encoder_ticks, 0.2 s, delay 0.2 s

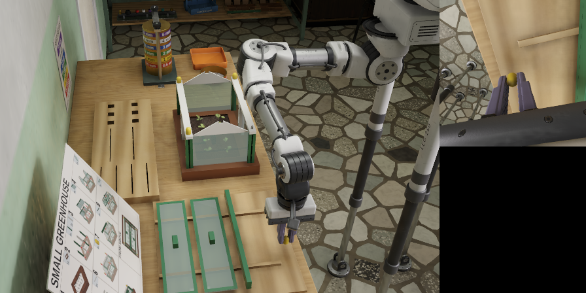R joints 3 97 -102 103 94 -77 9, 586 365 53, 1 -1 -100, 100 0 1, 15. Torso joints 637. Base. Camera 906 1211 1013, -14 -78 -61, -99 17 1
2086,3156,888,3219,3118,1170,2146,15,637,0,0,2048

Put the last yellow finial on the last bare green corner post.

2259,3207,937,3359,3155,1148,2099,0,637,0,0,2048
